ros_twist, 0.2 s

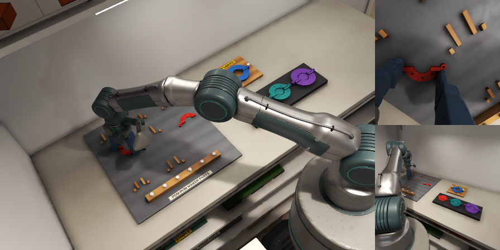R 619 406 23, -11 -6 -99, -84 -53 12, 66. Base. Camera -142 602 1074, 54 -31 -78, -60 -79 -11

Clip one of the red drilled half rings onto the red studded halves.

twist: {linear: {x: -0.001, y: -0.004, z: 0.059}, angular: {x: 0.00, y: 0.00, z: 0.00}}
gripper: {position: 0.061}
cmd_vel: {linear: {x: 0.000, y: 0.000}, angular: {z: 0.00}}
